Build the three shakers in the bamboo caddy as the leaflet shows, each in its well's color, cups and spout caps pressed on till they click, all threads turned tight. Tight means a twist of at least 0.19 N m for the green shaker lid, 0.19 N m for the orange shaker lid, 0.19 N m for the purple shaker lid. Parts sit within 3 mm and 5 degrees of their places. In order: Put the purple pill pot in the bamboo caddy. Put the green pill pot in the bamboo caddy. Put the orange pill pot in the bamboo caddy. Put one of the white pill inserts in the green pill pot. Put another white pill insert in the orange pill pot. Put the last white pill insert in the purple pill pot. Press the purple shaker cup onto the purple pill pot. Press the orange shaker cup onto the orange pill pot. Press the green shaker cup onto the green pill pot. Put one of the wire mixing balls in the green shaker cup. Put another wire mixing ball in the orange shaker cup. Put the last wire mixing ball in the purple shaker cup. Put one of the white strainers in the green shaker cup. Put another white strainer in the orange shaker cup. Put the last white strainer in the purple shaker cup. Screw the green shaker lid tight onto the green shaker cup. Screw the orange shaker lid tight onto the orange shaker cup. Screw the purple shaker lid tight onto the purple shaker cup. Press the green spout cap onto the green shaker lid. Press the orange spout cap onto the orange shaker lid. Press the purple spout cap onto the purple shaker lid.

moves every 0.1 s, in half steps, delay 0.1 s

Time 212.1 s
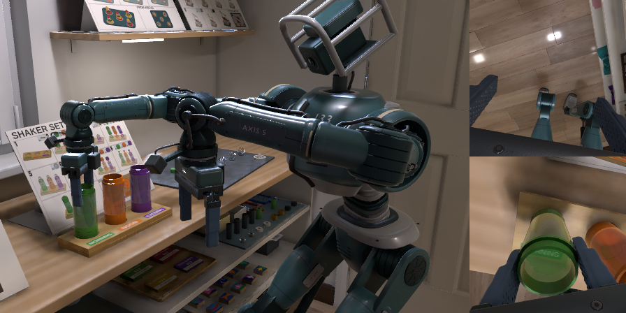C516 R409609524500600500512500599057e461559578 L488591443500600500453500588110e560549423

hold
hold
R500518500
R498506499
R500496500
R500490500
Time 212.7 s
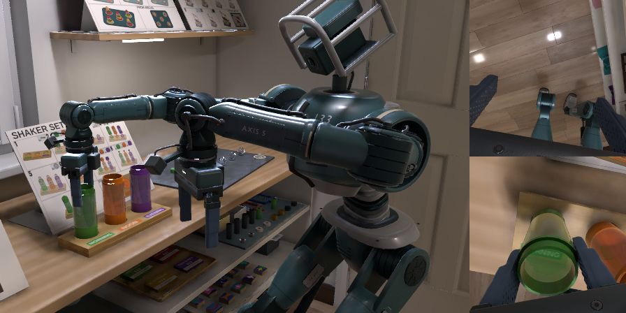C516 R409609524501600500512500599057e461559577 L488592443500600500452500588110e560549423

R500488500
hold
hold
hold
R500504500
R500510500
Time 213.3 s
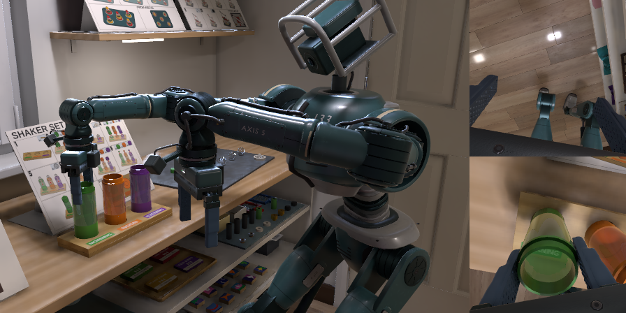C516 R409608524501600500512500599057e461558577 L488591443500600500453500588110e560549423

hold
R500504500500500500513
hold
hold
hold
